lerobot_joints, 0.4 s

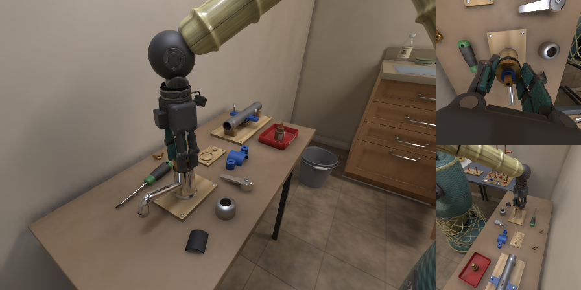R joints 145 13 39 106 -36 -58 162, 666 -1 908, 0 0 -100, -93 36 0, 45. Torso joints 417. Camera 351 297 1199, 49 -70 -52, -82 -58 0
{"j1.pos": 145.4, "j2.pos": 13.0, "j3.pos": 39.4, "j4.pos": 106.3, "j5.pos": -36.3, "j6.pos": -57.6, "j7.pos": 161.9, "grip.pos": 40, "t1.pos": 417.3}

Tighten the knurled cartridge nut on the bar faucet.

{"j1.pos": 148.1, "j2.pos": 9.6, "j3.pos": 35.4, "j4.pos": 106.6, "j5.pos": -31.6, "j6.pos": -54.9, "j7.pos": 172.3, "grip.pos": 32, "t1.pos": 417.5}
